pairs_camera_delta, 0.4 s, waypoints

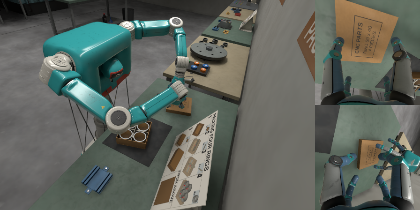R 98 -24 971, 3 19 98, 74 -67 11, 70, tips 0 -42 123, 41 0 123, 0 42 123, -41 0 123. L 120 -70 1122, -11 85 51, 74 42 -53, 126, tips 0 73 123, 73 0 123, 0 -73 123, -72 0 123. Base. Camera 766, 9 -75 -65

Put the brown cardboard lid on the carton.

R: position x=+45 y=+16 z=+84 rotation rx=+6.6 ry=+2.7 rz=+7.1 grip=-1 thumb thumb_x=+0 thumb_y=+0 thumb_z=+0 index index_x=+0 index_y=+0 index_z=+0 middle middle_x=+0 middle_y=+0 middle_z=+0 ring ring_x=+0 ring_y=+0 ring_z=+0 | L: position x=+45 y=-12 z=+47 rotation rx=-2.7 ry=+9.9 rz=+6.0 thumb thumb_x=+0 thumb_y=+0 thumb_z=+0 index index_x=+0 index_y=+0 index_z=+0 middle middle_x=+0 middle_y=+0 middle_z=+0 ring ring_x=+0 ring_y=+0 ring_z=+0 | base forward=+0 left=+0 turn_left=+0.0
